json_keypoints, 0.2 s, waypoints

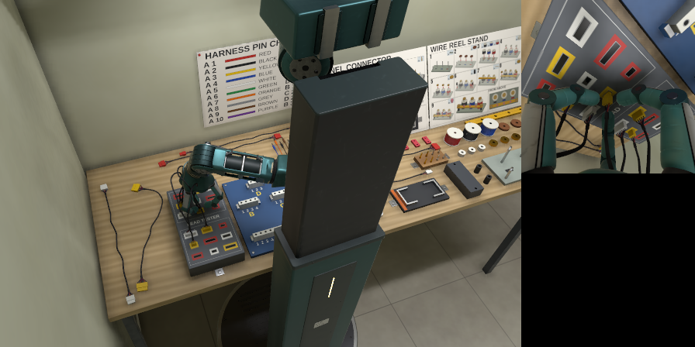R 219 226 842, -13 5 -99, -98 -16 12, 27, tips 0 -22 137, 19 11 137, -18 11 137. Base. Camera -611 385 1924, 61 -26 -75, -37 -93 2
{"arm": {"points": [234.5, 220.4, 960.9, 241.4, 229.8, 839.2, 195.8, 222.5, 844.9], "thumb": [0.0, -21.8, 136.8], "index": [18.7, 10.8, 136.7], "middle": [-18.5, 10.7, 136.8]}, "base": [0.0, 0.0, 0.000]}

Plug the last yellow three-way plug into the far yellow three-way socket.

{"arm": {"points": [245.2, 226.5, 962.3, 241.9, 229.2, 840.1, 196.2, 227.9, 850.3], "thumb": [0.0, -21.7, 136.8], "index": [18.3, 10.7, 136.6], "middle": [-18.4, 11.0, 136.7]}}
